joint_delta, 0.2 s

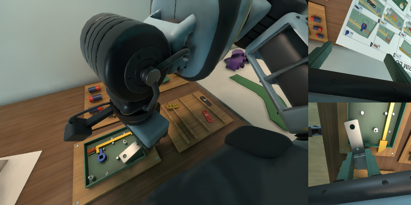R joints 149 25 -89 128 -67 86 -5, 340 -58 82, 1 0 -100, 95 30 1, 24. L joints 170 60 -75 114 -67 114 -120, 397 300 317, 41 0 -91, 0 100 0, 110. Torso joints 260. Base. Head -27 48. Camera 228 -36 339, 60 -31 -74, -45 -89 0

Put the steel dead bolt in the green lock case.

R515469473488494468653477 L501499500498500501500500 T499 E500500
